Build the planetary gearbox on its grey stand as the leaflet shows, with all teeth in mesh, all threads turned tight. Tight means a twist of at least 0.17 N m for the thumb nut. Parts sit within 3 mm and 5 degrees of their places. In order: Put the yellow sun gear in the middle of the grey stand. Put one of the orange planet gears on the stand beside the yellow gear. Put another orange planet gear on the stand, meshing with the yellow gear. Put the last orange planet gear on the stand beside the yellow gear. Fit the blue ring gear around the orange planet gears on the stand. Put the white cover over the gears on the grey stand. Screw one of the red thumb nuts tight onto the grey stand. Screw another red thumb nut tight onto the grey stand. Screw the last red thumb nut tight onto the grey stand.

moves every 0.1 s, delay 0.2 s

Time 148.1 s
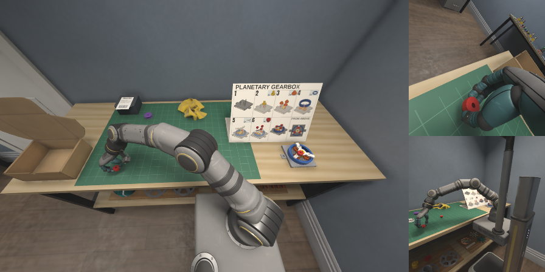C552 R410638315500600500406500466020t513523604i520555605m505556605e501568294

R576475506499503499500
R576477506499503499500t501507498i500496499m500496499
R576478507
R577480506500502499500
R577481507500502499500
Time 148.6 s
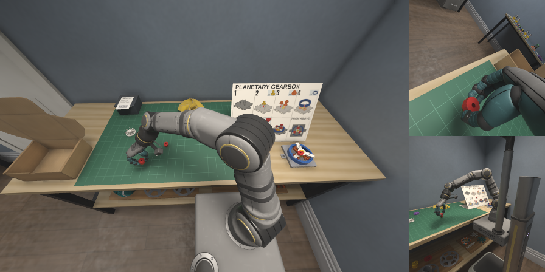C552 R442627317500600500404500471019t513523604i520555605m506556605e524551284

R577482506499503499500
R577484507499503499500
R578486507
R579487507500502500500
R579489507499503500500
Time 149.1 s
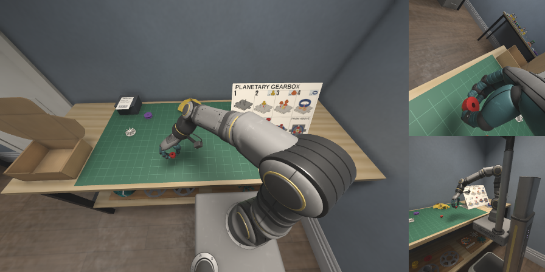C552 R476620320500600500403500475019t513523604i521555605m506555605e536546266

R578490507499503499500
R579492507499503499500
R579494507
R580496507500502499500
R579498508500502499500
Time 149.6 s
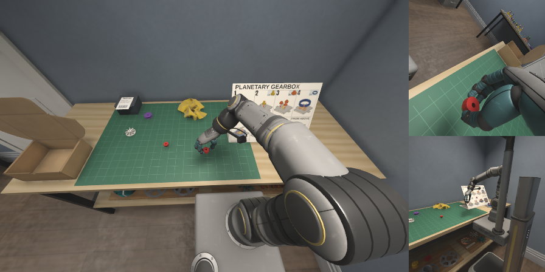C552 R510616323499600500402499479019t513523604i521555605m506555605e540546257

R580499508499503499500
R580501508499503499500
R580503507499503499500
R580505507500503499500
R580507507
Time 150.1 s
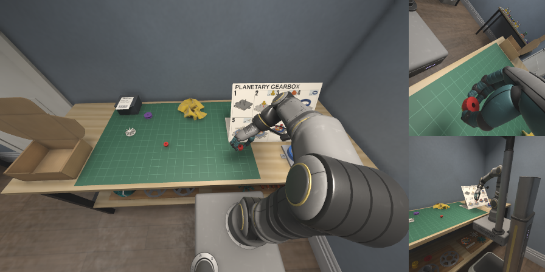C552 R544616325499600500401499483019t513523604i521555605m506555605e542546264

R580508508500502498500
R580510507499502498500
R579512507499503499500
R579514507500503499500
R579515507500503499500
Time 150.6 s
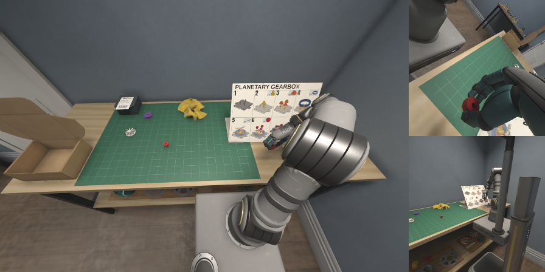C552 R578619328499600500401499487019t513523604i521555605m506555605e550550284

R578517507
R577519507500502499500e556542524
R573521507500503499500e561547512
R568522506e559552505
R551523504500502499500
